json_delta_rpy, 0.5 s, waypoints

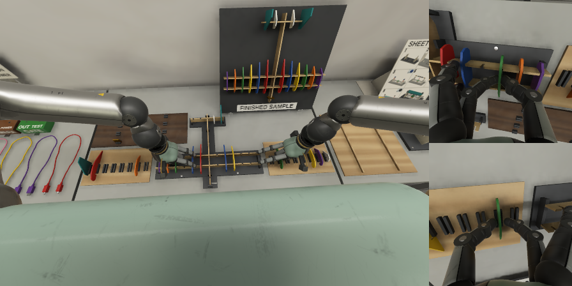R 352 -306 33, 0 15 -99, 0 99 15, 11, tips 0 -15 145, 23 102 129, 0 14 146, -23 103 129. L 355 143 52, 1 -12 -99, 1 99 -12, 0, tips 0 7 144, 23 -78 145, 0 -8 146, -23 -77 145. Base. Camera 117 -5 683, 45 -3 -89, -6 -100 0

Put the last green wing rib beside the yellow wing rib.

{"right": {"position": {"x": 0.6, "y": -0.8, "z": -1.6}, "grip": 0.06, "thumb": {"thumb_x": 0.0, "thumb_y": 3.5, "thumb_z": 0.0}, "index": {"index_x": 0.0, "index_y": 0.1, "index_z": 0.7}, "middle": {"middle_x": 0.0, "middle_y": -3.0, "middle_z": 0.0}, "ring": {"ring_x": 0.0, "ring_y": -0.5, "ring_z": 0.6}}, "left": {"position": {"x": 0.0, "y": 0.6, "z": -4.5}, "rotation": {"roll": -0.3, "pitch": 0.2, "yaw": 0.0}, "thumb": {"thumb_x": 0.0, "thumb_y": -10.1, "thumb_z": -5.1}, "index": {"index_x": 0.0, "index_y": 0.4, "index_z": 0.2}, "middle": {"middle_x": 0.0, "middle_y": 16.5, "middle_z": -8.1}, "ring": {"ring_x": 0.0, "ring_y": -0.6, "ring_z": 0.1}}, "base": {"forward": -0.1, "left": -0.4, "turn_left": 0.0}}
